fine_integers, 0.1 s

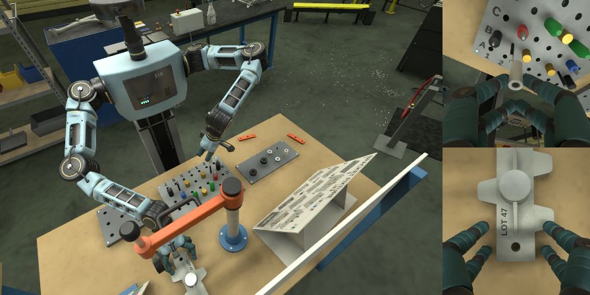R 647 -200 23, 42 0 -91, 0 -100 0, 67, tips 19 -42 131, 19 42 131, -19 42 131, -19 -43 131. L 390 70 168, -29 -17 -94, 53 -85 -1, 12, tips 19 13 130, 19 -15 131, -19 -6 128, -19 6 128. Base. Camera 939 -170 862, -58 33 -74, 54 84 -5
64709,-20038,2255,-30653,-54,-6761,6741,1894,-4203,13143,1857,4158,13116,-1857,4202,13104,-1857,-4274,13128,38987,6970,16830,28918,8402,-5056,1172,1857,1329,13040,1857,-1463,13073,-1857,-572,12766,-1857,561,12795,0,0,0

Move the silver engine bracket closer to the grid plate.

64751,-20037,2146,-30651,-64,-6787,6792,1891,-4258,13127,1857,4208,13087,-1857,4141,13114,-1857,-4177,13133,38152,-71,16981,29101,7603,-5085,0,1857,79,12550,1857,425,12250,-1857,485,12203,-1857,-478,12201,-16,10,0
